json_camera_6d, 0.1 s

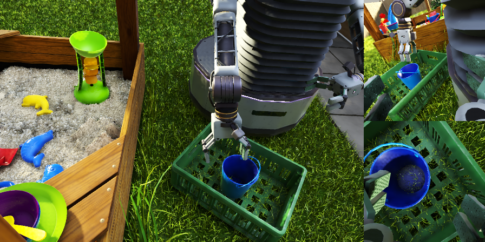R 140 113 759, 7 87 49, -100 8 1, 104. L 475 -93 836, -95 30 -8, -26 -64 72, 112. Camera 765, 8 -72 -69
{"right": {"position": [0.140, 0.113, 0.759], "rotation": [0.033, 0.490, -0.871, -0.997, 0.080, 0.007], "gripper": 0.104}, "left": {"position": [0.475, -0.093, 0.836], "rotation": [-0.163, -0.711, -0.684, -0.260, -0.638, 0.725], "gripper": 0.112}}

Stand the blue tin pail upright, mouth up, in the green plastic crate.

{"right": {"position": [0.141, 0.080, 0.734], "rotation": [0.035, 0.490, -0.871, -0.996, 0.085, 0.007], "gripper": 0.104}, "left": {"position": [0.476, -0.093, 0.836], "rotation": [-0.164, -0.711, -0.683, -0.260, -0.637, 0.726], "gripper": 0.112}}
